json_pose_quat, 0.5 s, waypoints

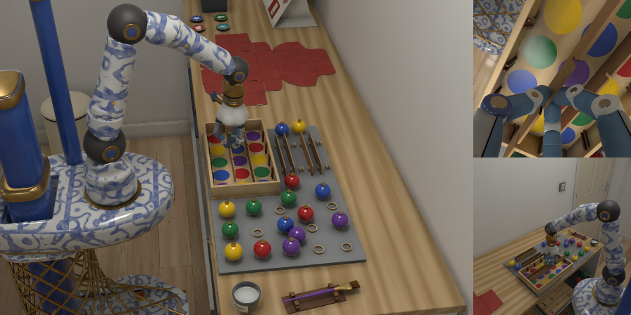R 406 97 101, -6 2 -100, 100 3 -6, 1, tips 0 -10 147, 7 4 145, -6 4 146. Base. Camera 254 -1313 1191, 9 77 -63, 99 -12 0
{"arm": {"position": [0.406, 0.097, 0.101], "rotation": [0.028, -0.697, -0.717, 0.012], "gripper": 0.001, "thumb": [0.000, -0.010, 0.147], "index": [0.007, 0.004, 0.145], "middle": [-0.006, 0.004, 0.146]}, "base": [0.000, 0.000, 0.000]}

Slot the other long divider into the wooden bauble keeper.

{"arm": {"position": [0.406, 0.096, 0.092], "gripper": 0.000, "thumb": [0.000, 0.002, 0.140], "index": [0.001, -0.004, 0.140], "middle": [0.001, -0.006, 0.140]}}
